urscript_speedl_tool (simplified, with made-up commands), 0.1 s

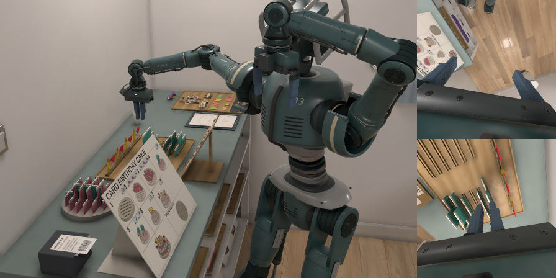R -290 833 2046, 1 100 0, -92 1 38, 13. L 162 461 1260, 0 100 0, 62 0 -79, 110. Base. Camera 1001, 0 42 91, 100 1 0

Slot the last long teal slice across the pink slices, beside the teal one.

right: speedl(in_tool([-0.151, 0.003, 0.144, 0.00, 0.00, -0.40]), a=5)
right: rq_move(224)
left: speedl(in_tool([0.000, 0.000, 0.000, 0.00, 0.00, 0.00]), a=5)
left: rq_move(0)
set_base([0.000, 0.000, 0.00])
